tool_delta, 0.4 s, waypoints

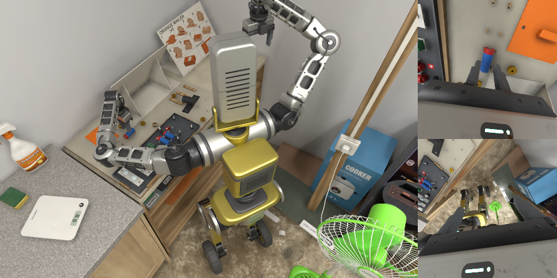R 156 650 987, 0 100 0, 90 0 43, 110. L -472 1018 896, 1 100 0, -83 0 56, 30. Base. Camera 1088, -4 78 62, 100 6 0

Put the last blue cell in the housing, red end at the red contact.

L500500503500500500508
